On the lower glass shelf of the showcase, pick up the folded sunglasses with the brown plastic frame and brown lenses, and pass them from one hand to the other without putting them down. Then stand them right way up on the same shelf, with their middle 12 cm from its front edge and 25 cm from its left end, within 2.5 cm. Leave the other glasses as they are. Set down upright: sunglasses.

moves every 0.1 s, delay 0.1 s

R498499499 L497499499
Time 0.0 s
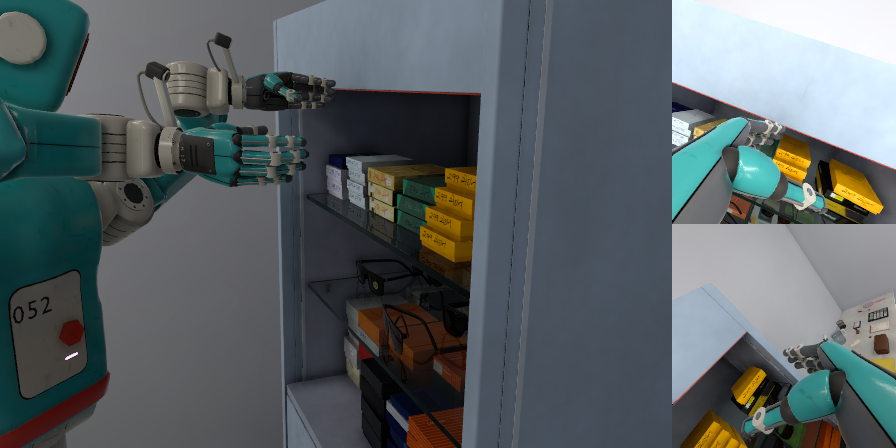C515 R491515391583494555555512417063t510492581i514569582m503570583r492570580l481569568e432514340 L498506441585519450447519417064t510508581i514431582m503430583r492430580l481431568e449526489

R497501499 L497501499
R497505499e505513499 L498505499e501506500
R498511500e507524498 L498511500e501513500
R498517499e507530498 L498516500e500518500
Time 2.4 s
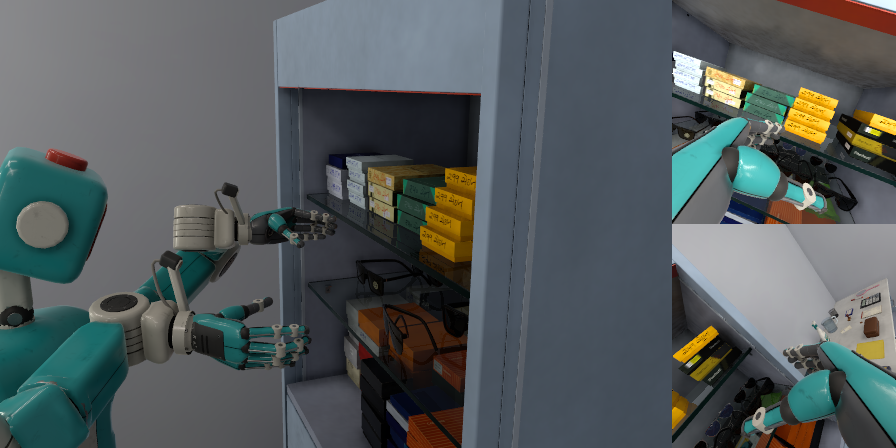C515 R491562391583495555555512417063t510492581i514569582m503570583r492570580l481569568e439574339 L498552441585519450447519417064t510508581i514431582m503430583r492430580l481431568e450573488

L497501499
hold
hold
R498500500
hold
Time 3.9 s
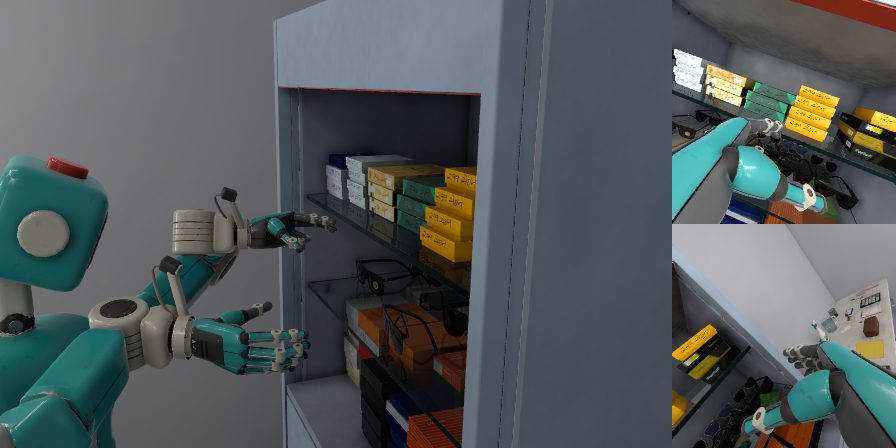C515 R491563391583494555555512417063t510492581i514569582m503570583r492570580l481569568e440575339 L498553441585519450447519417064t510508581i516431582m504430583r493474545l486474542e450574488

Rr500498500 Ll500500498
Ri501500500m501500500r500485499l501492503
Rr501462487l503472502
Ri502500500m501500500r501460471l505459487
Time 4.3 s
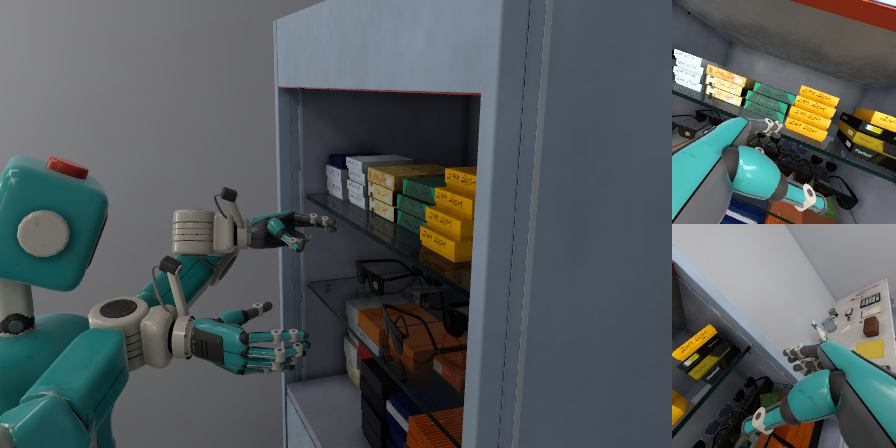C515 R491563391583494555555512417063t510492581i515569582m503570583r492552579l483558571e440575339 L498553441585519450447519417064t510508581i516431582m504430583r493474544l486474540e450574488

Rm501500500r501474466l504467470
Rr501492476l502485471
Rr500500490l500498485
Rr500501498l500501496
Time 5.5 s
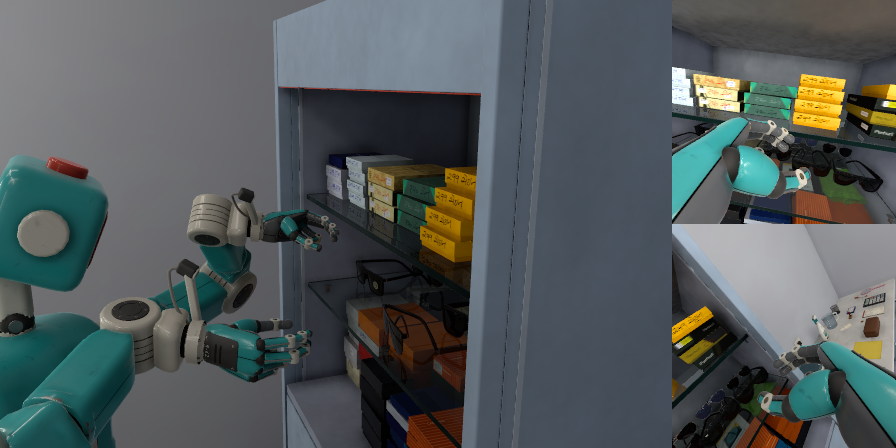C515 R495567392579508561560512421022t510514582i516545583m504546583r493526544l486525540e439575338 L502558450576542451437528427024t510486582i516451583m504454583r493474544l486474540e460590486

R512514501495494507500t500509498i499496499m500497499r500500499l500500499 L509519519517504506500t500499500i500503500m500501500
R512515501494493507500t500501500i500498500m500498500 L507520520517503504500t500499500i500501500
R513516502494493506500t500501500m500499500 L506521521518504503500t500501500
R515518502494492506500i500501500 L506522521518504503500
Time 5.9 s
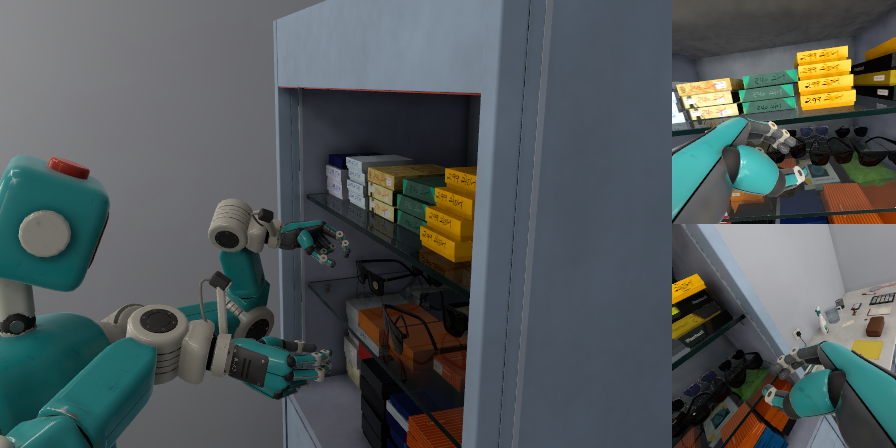C515 R502574393571521567566512426015t510519582i516543583m504544583r493526543l486525539e440577338 L506567459570559459431540440019t510483582i516454583m504454583r493474544l486474540e464603481

R516520503494492505500r500500501 L507523521518504502500
R517522502494492504500 L507523522518504502500
R517522502494492502500 L507522522518504501500
R515521503494493501500 L507522522518504501500
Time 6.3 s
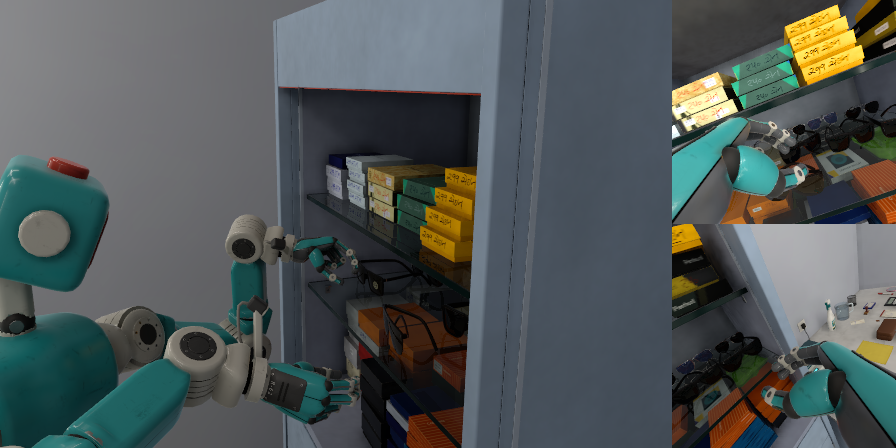C515 R509583394561531573574510433014t510519582i516543583m504543583r493526544l486525539e442581340 L510577468566570471426551456019t510483582i516454583m504454583r493474544l486474540e462613478

R513520503495494500500 L507521522518504501500
R512518503496495499500 L508520522518504501500
R511517502496496499500 L508519521517504501500
R509515502497496498500 L507517519515504501500
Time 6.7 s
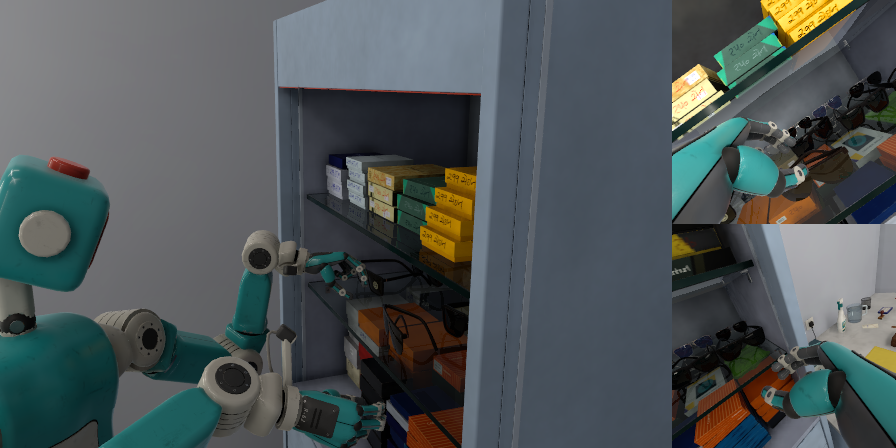C515 R515591396556536575579505439014t510519582i516543583m504543583r493526544l486525539e445585343 L514586478563576486423558474019t510483582i516454583m504454583r493474544l486474540e458619477

R507513501498497498500 L506514516513503500500
R506511501498498498500 L505512513511503500500
R504509501498498499500 L503510511509502500500
R503507501498498499500 L502507509507501500500
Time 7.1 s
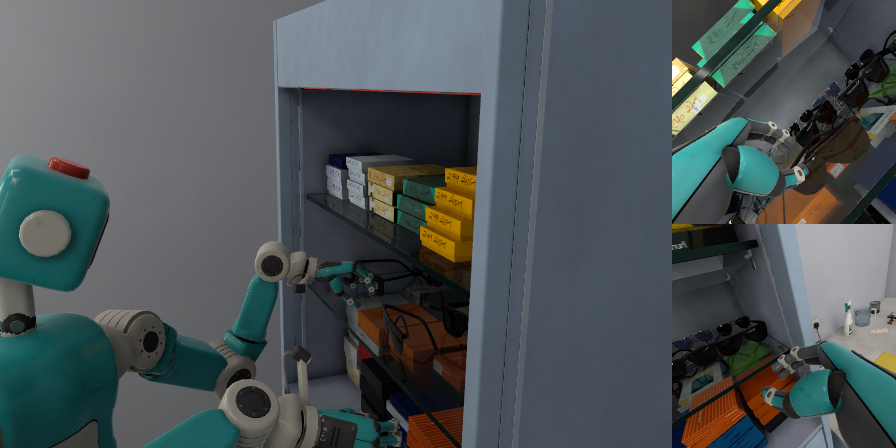C515 R519597397554537576581501442014t510519582i516543583m504543583r493526544l486525539e446588344 L517592485562578496422561487019t510483582i516454583m504454583r493474544l486474540e456621477

R502505500499499499500 L501505506505501500500
hold
hold
hold
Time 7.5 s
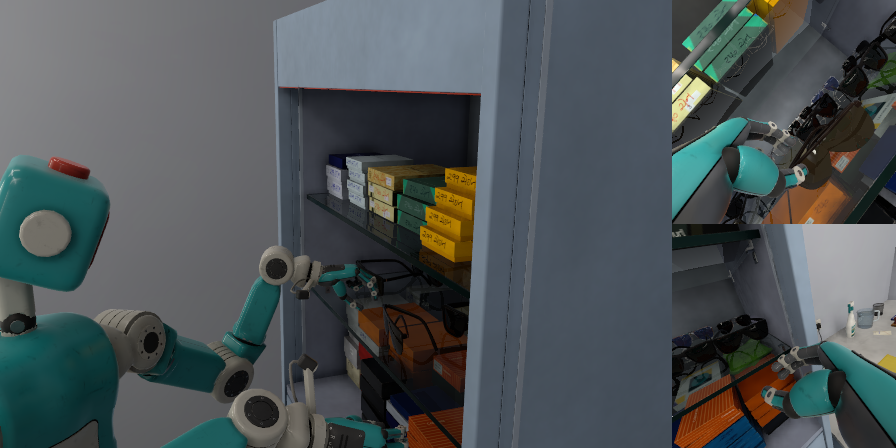C515 R520598397553537576582500442014t510519582i516543583m504543583r493526544l486525539e446589345 L517593486562578499422562490019t510483582i516454583m504454583r493474544l486474540e455622477

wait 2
R496499500 L497499499
R495499499 L496498499
R496499499
hold
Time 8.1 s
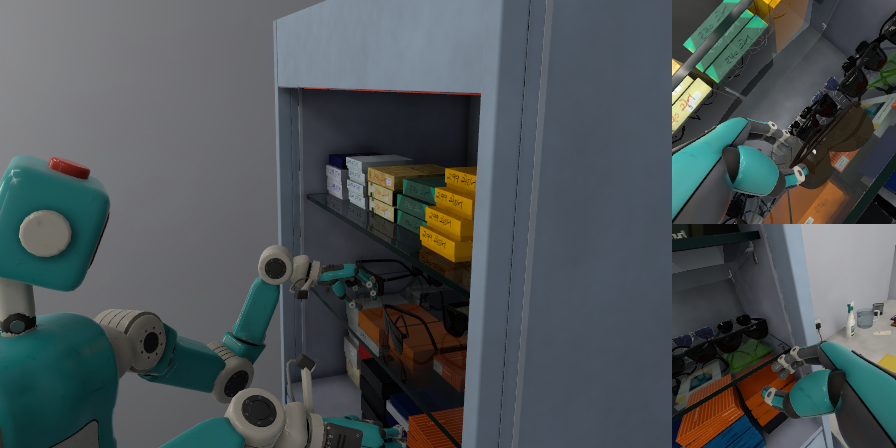C515 R519598397553537576582500442014t510519582i516543583m504543583r493526544l486525539e446589345 L517593486562578499422562490019t510483582i516454583m504454583r493474544l486474540e455622477

hold
L506503500500500502500
L514506502500500505500
L517507503500500506500
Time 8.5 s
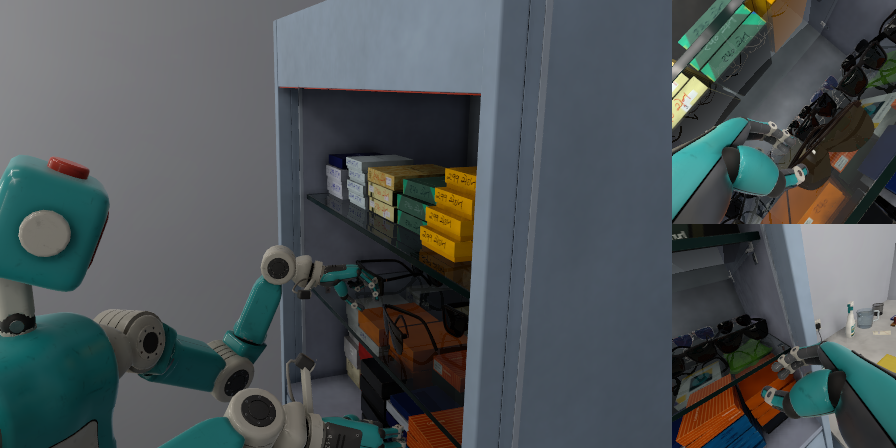C515 R519598397553537576582500442014t510519582i516543583m504543583r493526544l486525539e446589345 L520594487559581498420559490019t510483582i516454583m504454583r493474544l486474540e456620478

L517507503499500506500
L513510501499500506500
L508511501500500506500
L503511500500501505500
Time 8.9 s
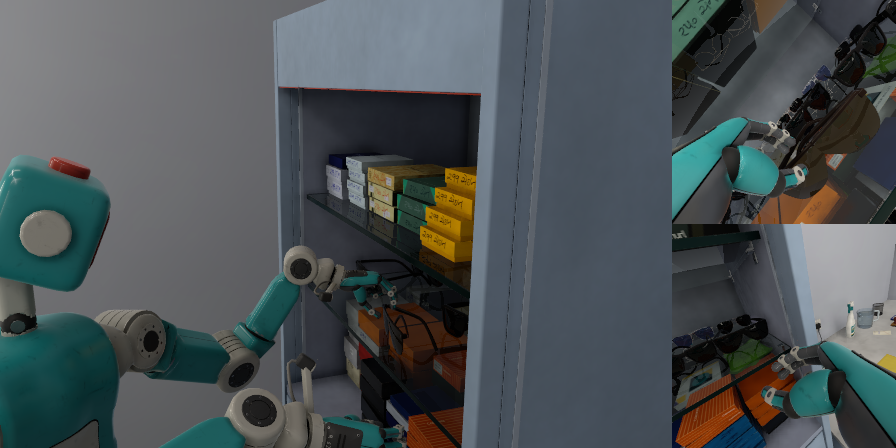C515 R519598397553537576582500442014t510519582i516543583m504543583r493526544l486525539e446589345 L526599488552586498415551490019t510483582i516454583m504454583r493474544l486474540e458617479

L500510499499501504500
L499509499
L499506500500500502500
L498503500
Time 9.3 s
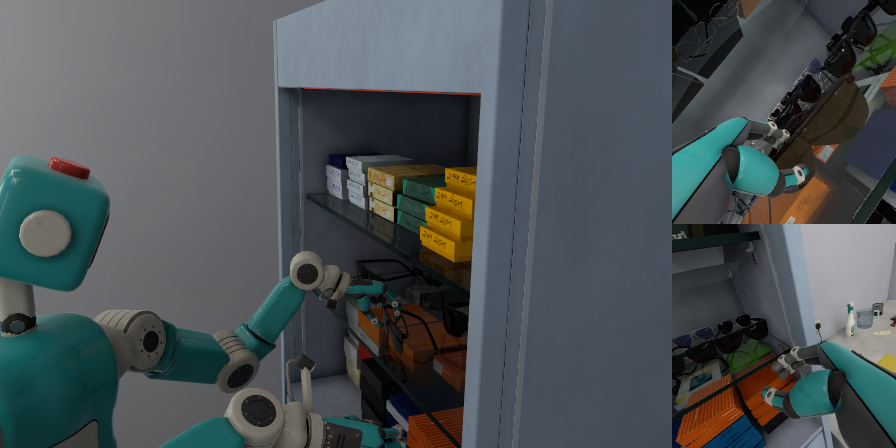C515 R519598397553537576582500442014t510519582i516543583m504543583r493526544l486525539e446589345 L527603488548588496412547490019t510483582i516454583m504455583r493474544l486474540e458618479

hold
hold
hold
Lt500495500i500506500m500505500
hold
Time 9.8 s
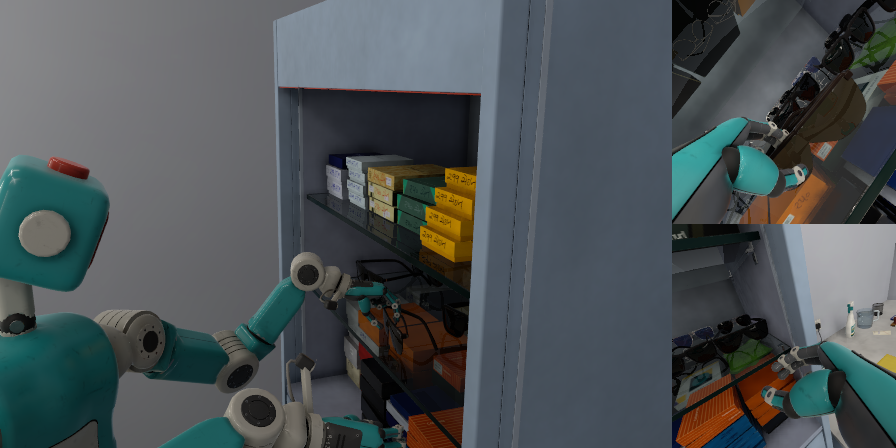C515 R519598397553537576582500442014t510519582i516543583m504543583r493526544l486525539e446589345 L527603488547588497412547490019t510483582i516455583m504455583r493474544l486474540e458617479

Li500506500m500505500
Lt500496500i500506500m500506500
Lt500496500i500506500m500505500
Lt500495500i500507499m500506500
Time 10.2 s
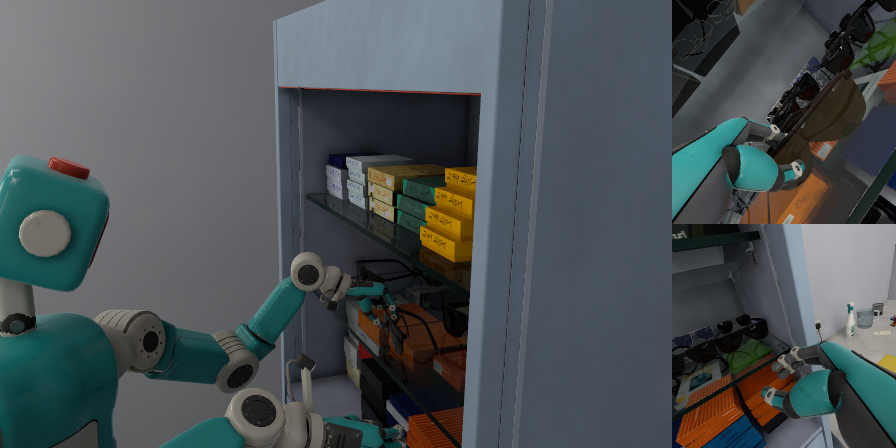C515 R519598397553537576582500442014t510519582i516543583m504543583r493526544l486525539e446589345 L527603488547588497412547490006t510478582i516462583m504462583r493474544l486474540e458618479

Lt500495500i500502500m500505500
Lt500496499i499503499m500502499
Lt501490496i498505498m499504497r500500498l500500498
Ll501500498
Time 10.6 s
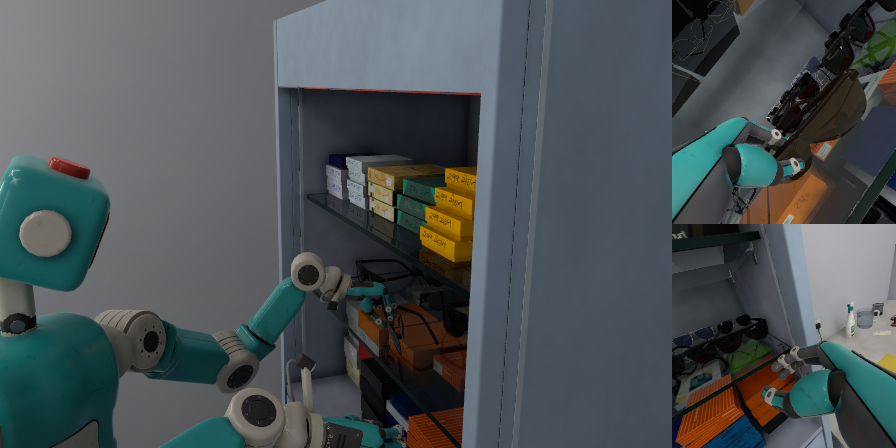C515 R519598397553537576582500442014t510519582i516543583m504543583r493526544l486525539e446589345 L527603488547588497412547490002t510477583i516466583m504464584r493474544l486474539e458618479

L498499499t501488496i499506498m499506497
Lr500500498l501500498
hold
Lt501490497i498504499m500505498r500500498
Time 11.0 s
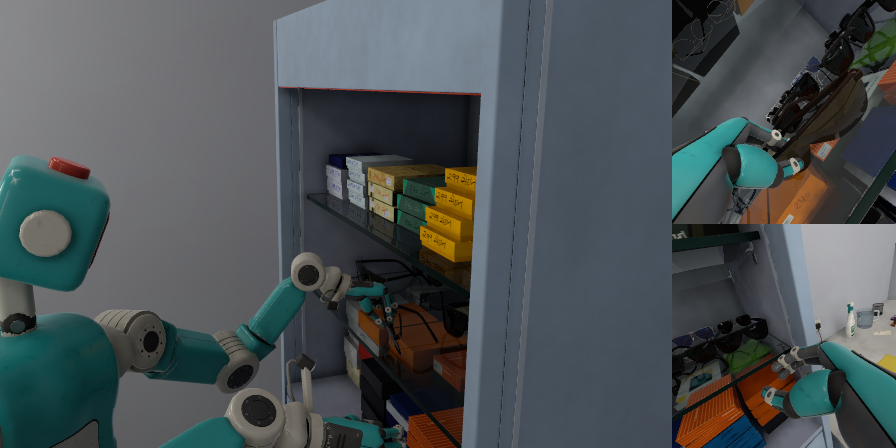C515 R519598397553537576582500442014t510519582i516543583m504543583r493526544l486525539e446589345 L527603488547588497412547490000t510476582i516467583m503465583r493474541l486474537e458618479

Lt501491497i499502499
Lr500499499l500499499
R498500500 L499499495
R500500501 L502499487502501501500
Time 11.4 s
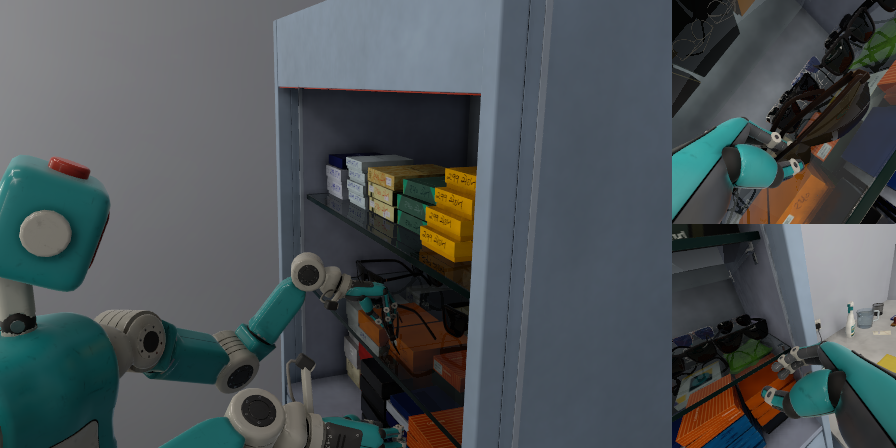C515 R519598397553537576582500442014t510519582i516543583m504543583r493526544l486525539e446589345 L527603488547588497412547490001t509477583i516468582m503465583r494474540l486474536e458618479

R502501501 L506499478503503503500
R504501502 L510499469504505504500
R504502502 L512499462505506504500
R505502503 L513499458505507504500
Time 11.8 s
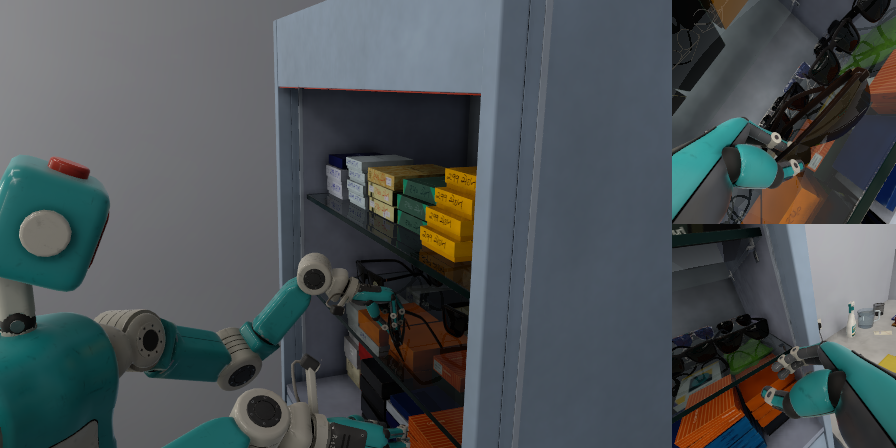C515 R521598398553537576582500443014t510519582i516543583m504543583r493526544l486525539e447589347 L531603478543590499410543497001t509478583i516468582m503466583r494473539l486473535e461615478

R505502503 L513498457505507505500t502488496
R505501503500499499500 L513498457505508505500t502487496r500499499
R504502503 L513499457504510504500
R503502503 L512499456503512504500i499502499l500500499
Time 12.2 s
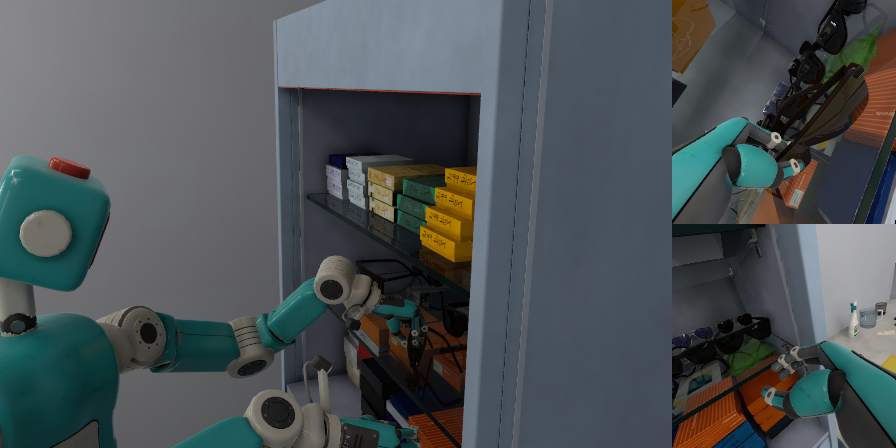C515 R525599399553537576582500443014t510519582i516543583m504543583r493526544l486525539e449590350 L538603461537593501407536510000t509477583i516468583m503465583r494473539l486473535e468608475

R503502502 L511499457502513503500m500505497
R503501502 L511499458502513503500
R503501502 L509499461502513503500
R502501502 L507499466501513502500
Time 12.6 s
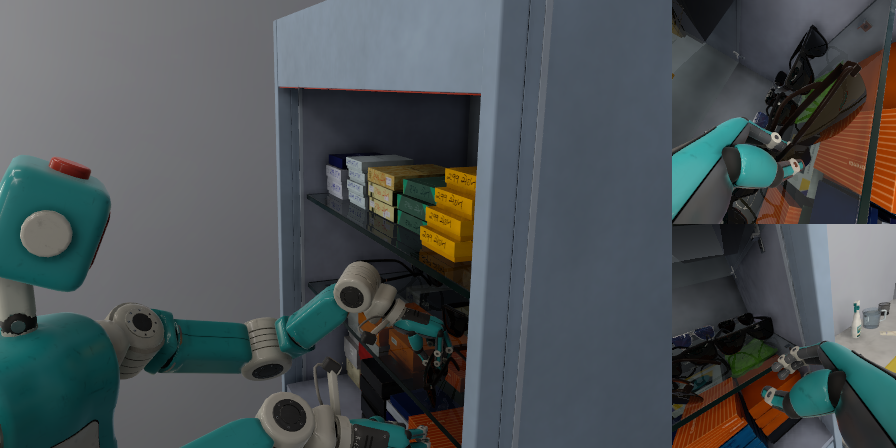C515 R527600400553537576582500443014t510519582i516543583m504543583r493526544l486525539e450590353 L543603443531595498409531527000t509477583i516468582m503465583r494472539l486473535e477606464

R501501502 L504499472501512502500
R501501502 L502499477501511501500
R501501502 L500499481501510501500
R500501501 L500499484500509501500
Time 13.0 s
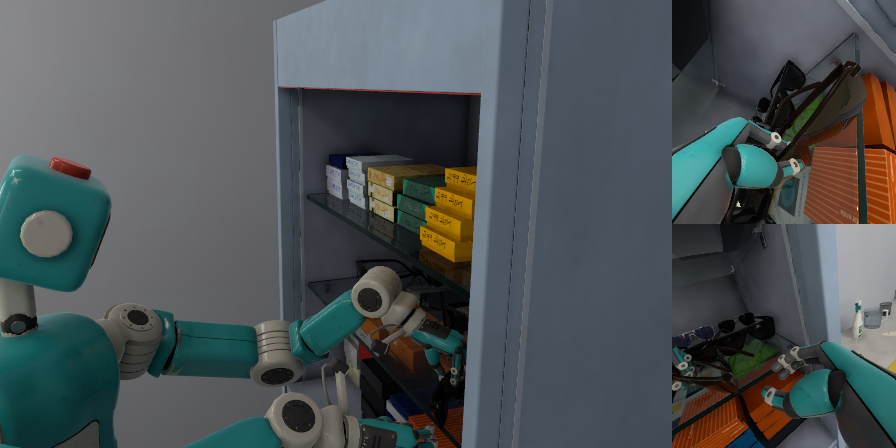C515 R529601402553537576582500443014t510519582i516543583m504543583r493526544l486525539e451590355 L546603432528596495414528543000t509477583i516468582m503465583r494472539l486473535e480604458

R500500501 L499500487500507501500
R499500501 L499500489501506500500
R499500501499499500500 L499499491501505500500
R499501500 L498499493500504500500
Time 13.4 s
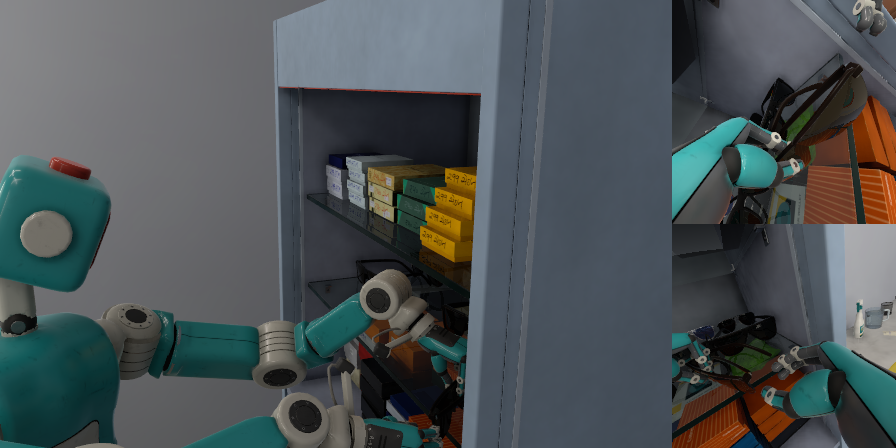C515 R530602402553537577582500443014t510519582i516543583m504543583r493526544l486525539e451590357 L547603427527596493419526552000t509477583i516468583m503465583r494472539l486473535e482602455

R498500500500500500500 L498499495
L498499498500501500500t503487495r500500499
L497499499
hold
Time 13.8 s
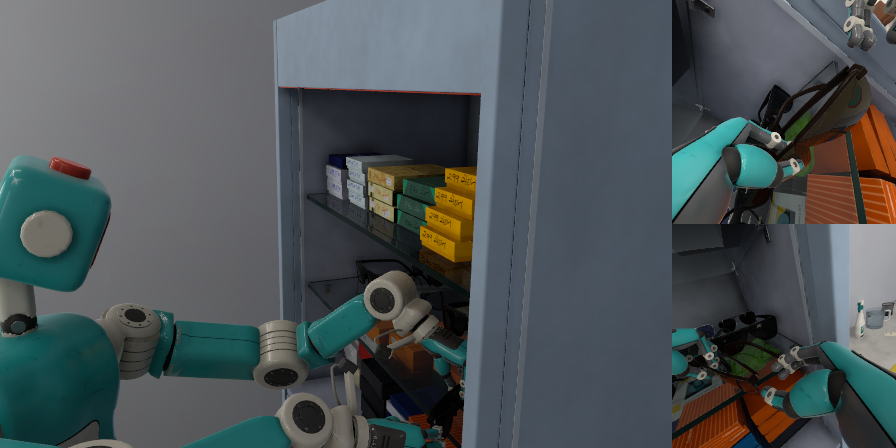C515 R531602402552537577583500444014t510519582i516543583m504543583r493526544l486525539e451590358 L547603425526596492420526554000t509477583i516468583m504465583r494472538l486473534e482602454

hold
hold
hold
R496500499 L497500500
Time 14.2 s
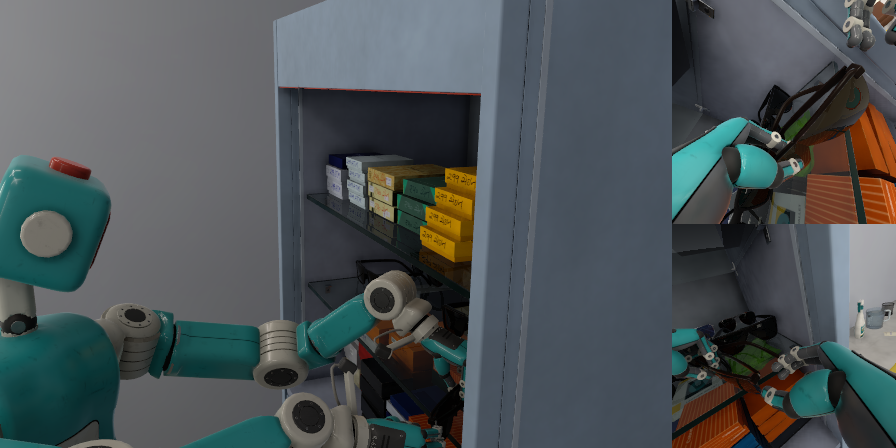C515 R531602402552538577583500444014t510519582i516543583m504543583r493526544l486525539e451590358 L547603425526596492420526554000t509477582i516468583m504465583r494472538l486473534e482602454

R495500499
hold
R496500500
hold
hold
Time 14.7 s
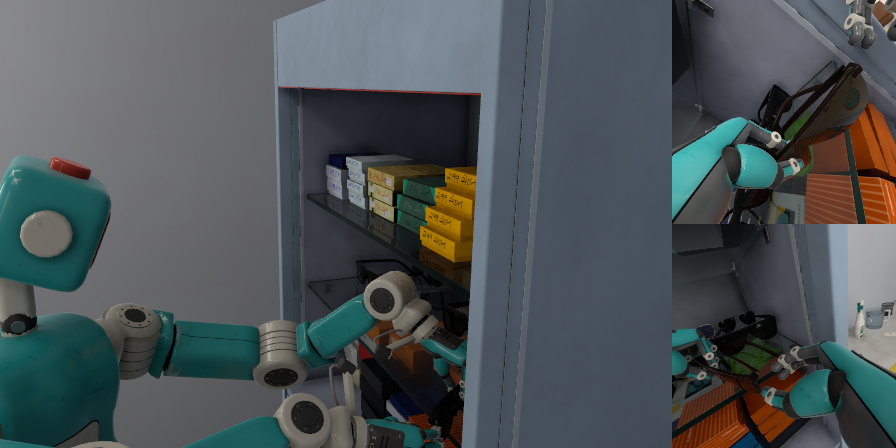C515 R531602402552538576583500444014t510519582i516543583m504543583r493526544l486525539e451590357 L547603425526596492420526554000t510476582i516468583m504465583r494472538l486473534e482602454

Lt502490497i499502499m500504498
Lt500497499i500501500m500501499
Lt500501500i500499500m500499500
Lt500503500i500497501m500497500
Lt500505500i500494501m500495500
